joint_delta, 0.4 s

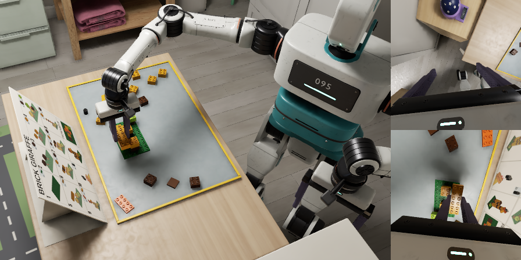R joints 92 69 -98 77 -88 84 -53, 481 -498 84, 0 -1 -100, 88 -47 1, 31. L joints 113 36 -91 89 -72 103 -125, 475 180 285, 0 0 -100, 0 -100 0, 128. Torso joints 326. Base. Camera 1082 163 1193, -54 -33 -77, -58 81 6

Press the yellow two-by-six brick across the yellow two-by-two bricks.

R513573510598493526525489 L500500500500499500500500 B500500500
